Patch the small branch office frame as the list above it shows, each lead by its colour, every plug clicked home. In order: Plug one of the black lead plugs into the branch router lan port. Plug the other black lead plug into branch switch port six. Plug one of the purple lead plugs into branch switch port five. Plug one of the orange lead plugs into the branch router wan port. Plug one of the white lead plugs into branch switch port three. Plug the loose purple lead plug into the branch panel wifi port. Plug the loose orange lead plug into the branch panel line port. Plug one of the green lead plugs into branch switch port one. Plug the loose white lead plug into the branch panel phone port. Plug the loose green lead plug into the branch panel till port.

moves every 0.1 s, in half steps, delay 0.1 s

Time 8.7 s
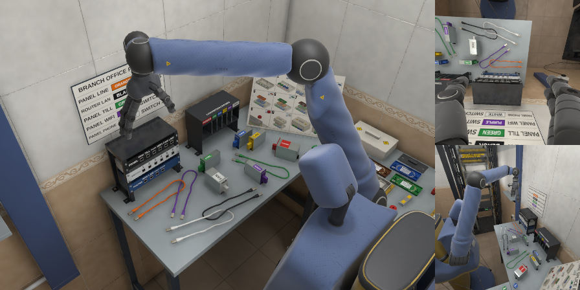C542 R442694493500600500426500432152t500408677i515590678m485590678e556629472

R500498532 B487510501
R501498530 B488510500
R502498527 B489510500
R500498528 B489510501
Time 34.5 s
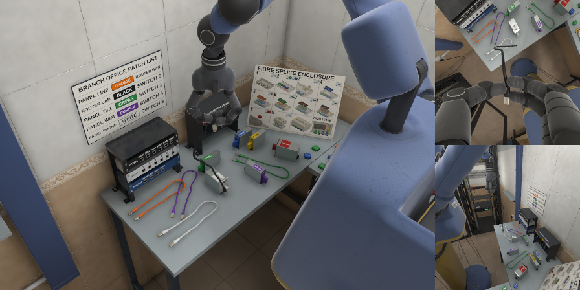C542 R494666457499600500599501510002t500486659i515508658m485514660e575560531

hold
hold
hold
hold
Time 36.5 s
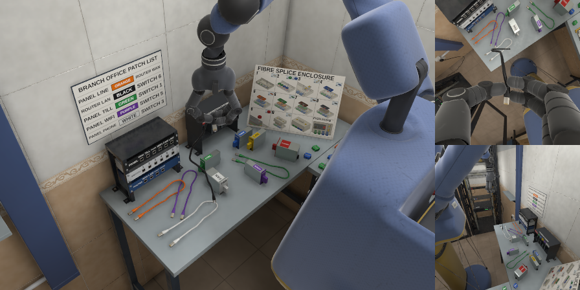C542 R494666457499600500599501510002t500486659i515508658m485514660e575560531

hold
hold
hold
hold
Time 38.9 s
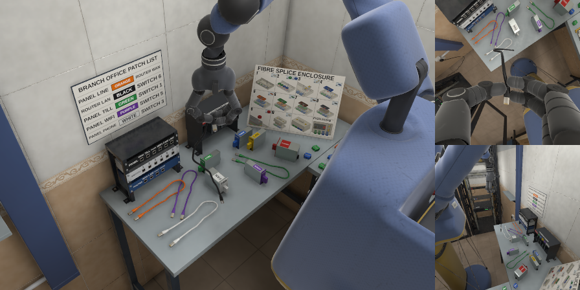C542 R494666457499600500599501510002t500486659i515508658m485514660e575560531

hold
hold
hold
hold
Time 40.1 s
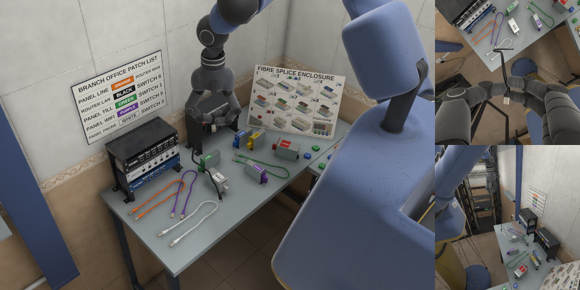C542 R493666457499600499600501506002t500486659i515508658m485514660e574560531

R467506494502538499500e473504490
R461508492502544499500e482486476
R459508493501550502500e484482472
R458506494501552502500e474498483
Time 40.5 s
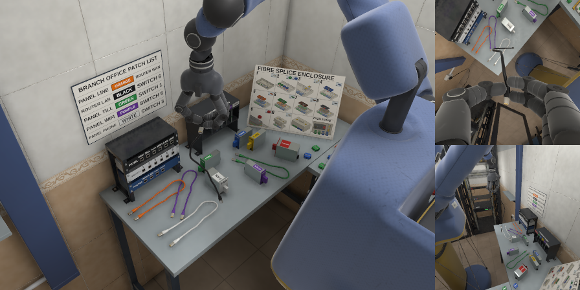C542 R486668457500600500597500477002t500486659i515508658m485514660e569560528

R459508496500552500500e465514495
R455510498500552500500e461520497
R454510496501552502500
R455508494503552501500
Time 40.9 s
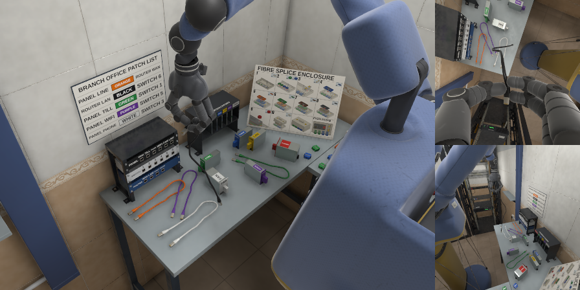C542 R477670457500600500582500442002t500486659i515508658m485514660e562560524

R457508493502554499500e462516490
R457508493500552500500e474496475
R457508493501552502500e477492472
R459510496501552502500e471506482
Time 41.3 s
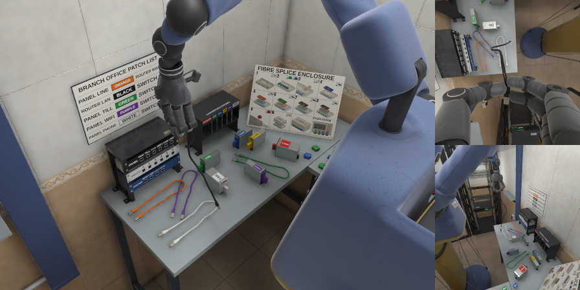C542 R467672457500600500554500416002t500486659i515508658m485514660e554562521

R460514498500552500500e465524495
R460520502500552500500e464532502
R465526504501552502500e465534506
R473538506501552502500e468538512
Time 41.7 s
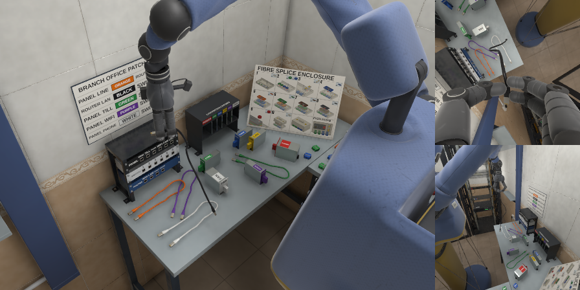C542 R459676457500600500518500402002t500486659i515508658m485514660e548565518

R481548511500552500500
R498568520500548500500
R514584529500540500500
R526594533501534502500e498564552
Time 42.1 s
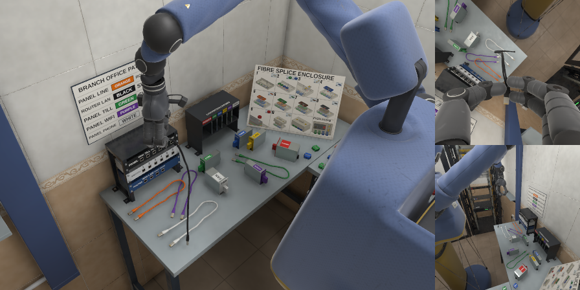C542 R456688461500600500482500402002t500486659i515508658m485514660e542574522

R532596535501530502500e503562549
R533594534500528500500e505564548
R533594534500526500500e505568548
R531594533502526499500e506568547
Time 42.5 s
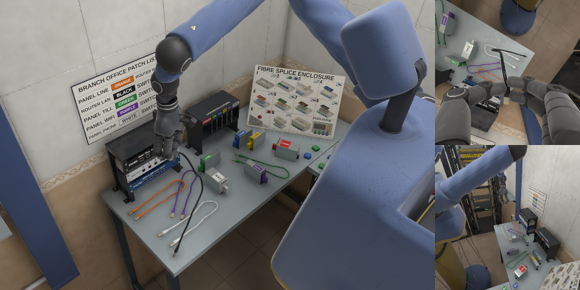C542 R462709469500600500461500408002t500486659i515508658m485514660e542587533

R532596535502528499500e507570544
R532598535500528500500e508572542
R527596535501528502500e509570541
R514600529501530502500e497578532
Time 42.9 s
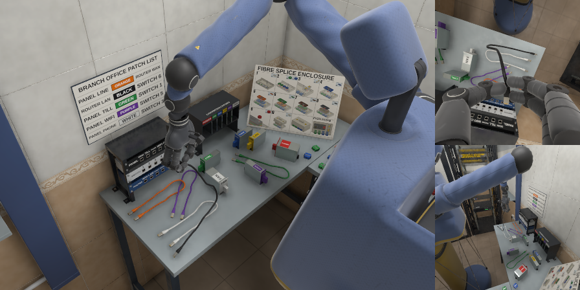C542 R469730477500600500444500417002t500486659i515508658m485514660e544601542

R499600522500530500500e488580523
R476598511500528500500e469582506
R458596503502528499500e459580496
R444592495501526502500e453578486
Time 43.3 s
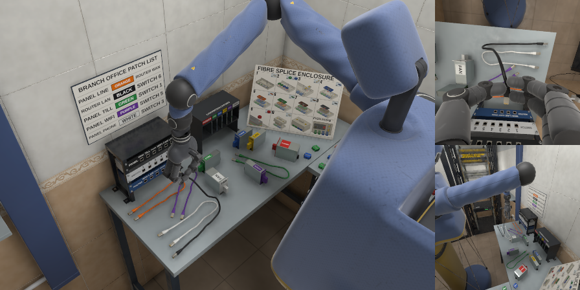C542 R467751482500600500427500431002t500486659i515508658m485514660e541617546

R440588495501524502500e452576481
R439582507504516502500e458582483
R442578524504508502500e467584487
R452568541505496504500e478562490
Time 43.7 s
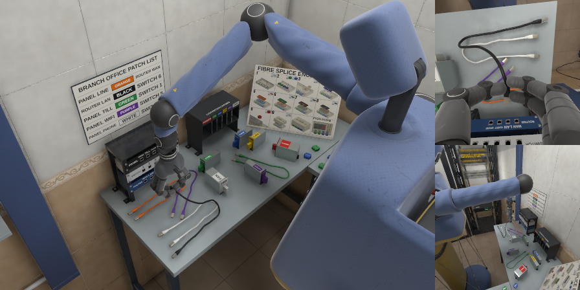C542 R454770484501600501418501443002t500486659i515507658m485514660e531633542

R460554555506486503500e486532492
R470538556506480503500
R479526551506480503500
R484516541505482504500
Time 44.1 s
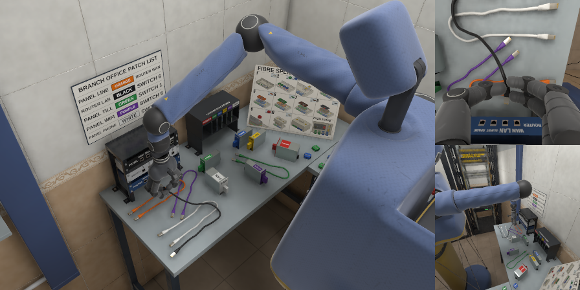C542 R447781495500600504424502435002t500486659i515507658m485514660e527642541

R490512531505486504500
R494504517
hold
hold
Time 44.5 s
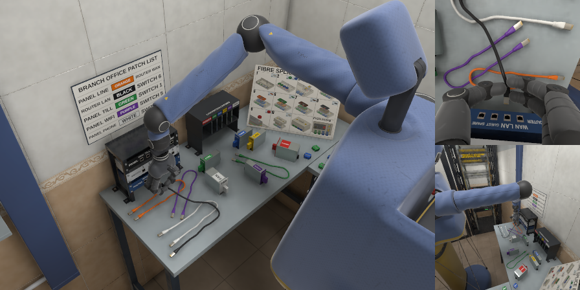C542 R445784501497600506429502430002t500486659i515507658m485514660e528643541

hold
hold
hold
R497498499
hold
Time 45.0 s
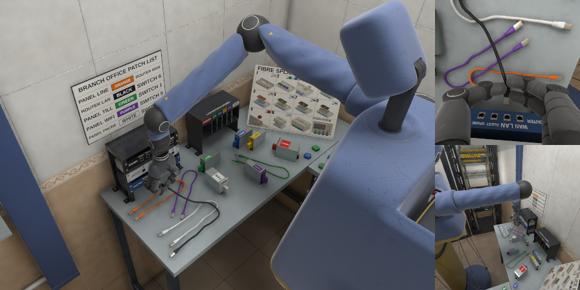C542 R445784501497600506429502430002t500486659i515507658m485514660e528643542

R499498498
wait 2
R498496497497502499500
R495492496495506499500
R494490497494510497500
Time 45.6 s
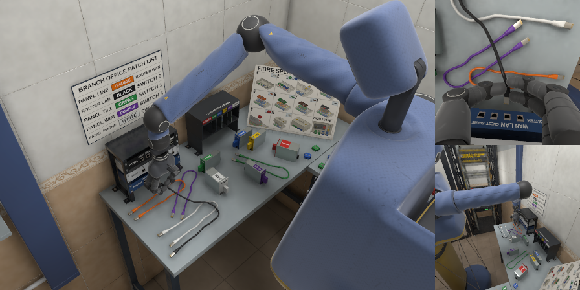C542 R444783501497600506429502430002t500486659i515507658m485514660e528643542

R492488498494510497500
R492490498495510499500
R493494500497506499500
R492496502
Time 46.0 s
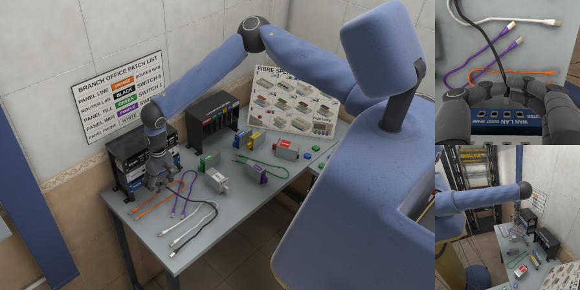C542 R443782501499600501424500435002t500486659i515507658m485514660e529644542

R491496505
R492498507
R492498507e495498496
R491498505
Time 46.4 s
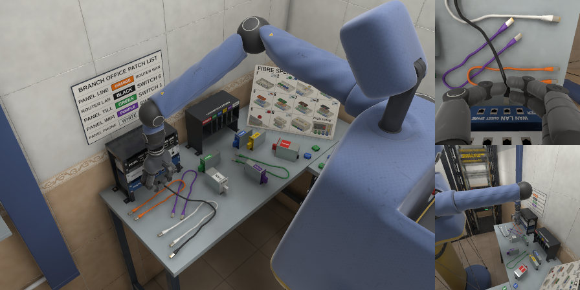C542 R441782502500600500423500436002t500486659i515507658m485514660e528645542

R491496505
R491498505
R491498505
R493498504
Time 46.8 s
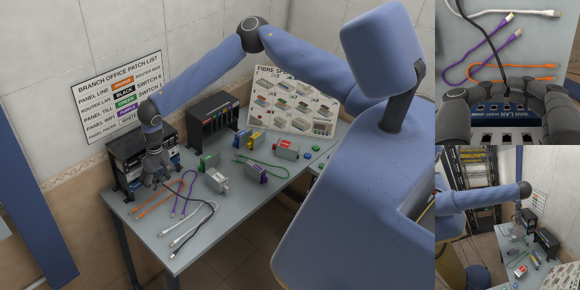C542 R439781504499600501423500436002t500486659i515507658m485514660e527644541

R495498503
R497498502
R497498502
hold
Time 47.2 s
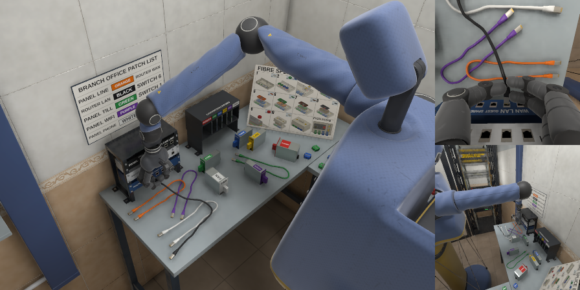C542 R438782506500600500423500436002t500486659i515507658m485514660e527644541

R496498500
R496498500
hold
R498496501
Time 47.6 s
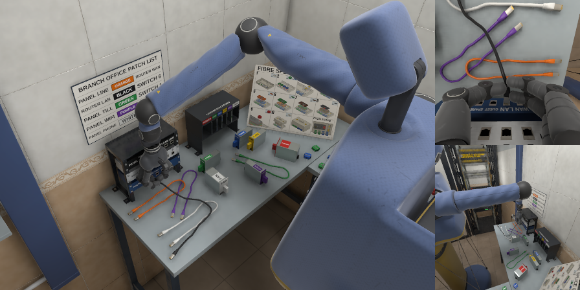C542 R437782506500600500423500436002t500486659i515507658m485514660e527644540

hold
R501498497
hold
hold
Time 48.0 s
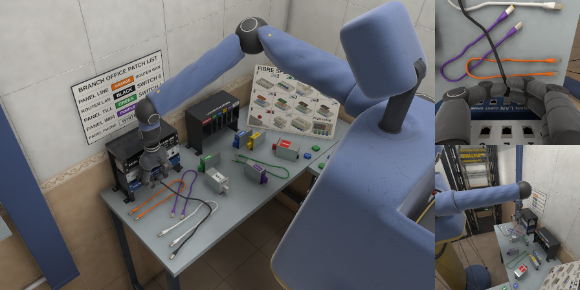C542 R437781507499600501423500436002t500486659i515507657m485514660e527644541

hold
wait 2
R500500496
R501502495
R501502497
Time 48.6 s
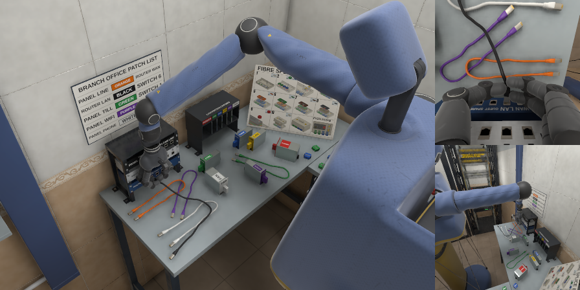C542 R437782506499600501423500436002t500486659i515507657m485514660e527645540

hold
hold
R498496497
hold
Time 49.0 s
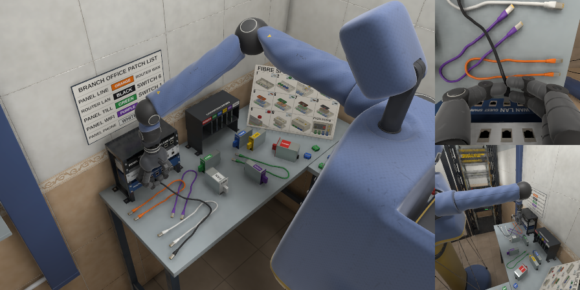C542 R437782507499600501423500436002t500486659i515507657m485514660e527645541

hold
R500496496
hold
R498496497
